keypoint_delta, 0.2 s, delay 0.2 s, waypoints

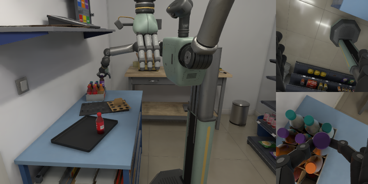R -371 426 1753, -32 77 56, 87 0 49, 17, tips 0 -19 144, 23 87 141, 0 16 146, -23 78 145. L 21 94 598, 0 100 0, -17 0 98, 126, tips 0 76 145, 23 -74 147, 0 -74 147, -23 -74 147. Base. Camera 636, 0 32 95, 100 1 0

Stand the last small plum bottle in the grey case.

R501550490510500507486500493t500515494i500502498m500477490r500500500 L499500498502501502502501502 B500500499
